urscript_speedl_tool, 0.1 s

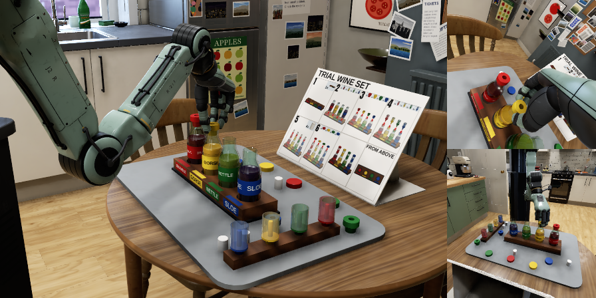R -29 394 1243, 0 100 0, 48 0 88, 30, tips 19 31 148, 31 79 150, 8 80 150, -13 52 67. Base. Camera 576, 0 35 94, 100 0 0

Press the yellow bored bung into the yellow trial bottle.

speedl(in_tool([0.000, 0.001, -0.036, 0.00, 0.00, 0.00]), a=5)
rq_move(185)
set_thumb([0.000, -0.014, 0.006])
set_index([0.002, 0.014, 0.000])
set_middle([0.000, 0.014, -0.001])
set_ring([0.000, 0.000, 0.000])
set_base([0.000, 0.000, 0.00])
